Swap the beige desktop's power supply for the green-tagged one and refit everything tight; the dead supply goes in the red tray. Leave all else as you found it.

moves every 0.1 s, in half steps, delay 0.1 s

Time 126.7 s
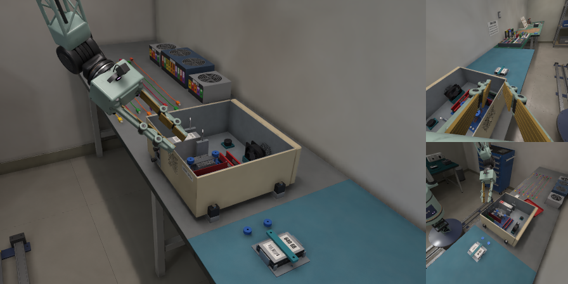C532 R477623455580548465447530421040e404478431

R427526557517456451496
R434540555522452457500
R447550549525452466500
R458560547526452475500
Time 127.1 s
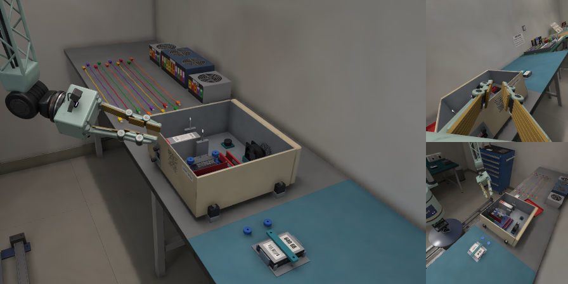C532 R461628468598519497488552416029e380497445

R468572544527454484500
R474584544528456493500
R483596541525462500500
R487598536521470505500
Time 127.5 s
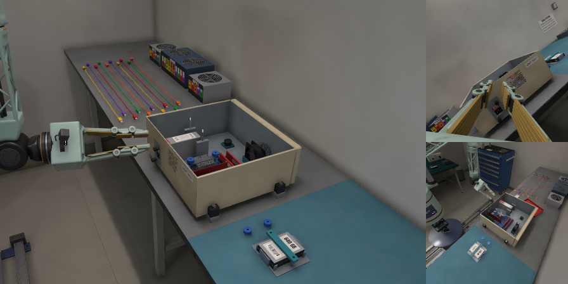C532 R452643478595503532522568430029e372522457

R492596533517478506500
R496586530511486506500
R498564523505492504500
R498538512
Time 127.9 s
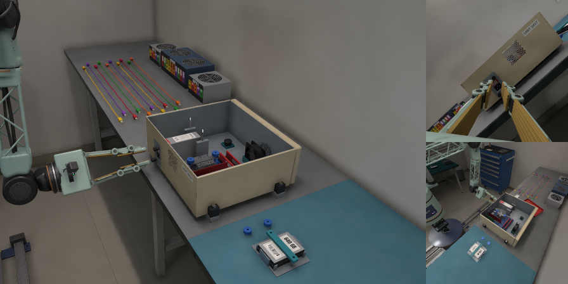C532 R450663486588500547530578445029e373546465

R501518504
R502506501
hold
hold
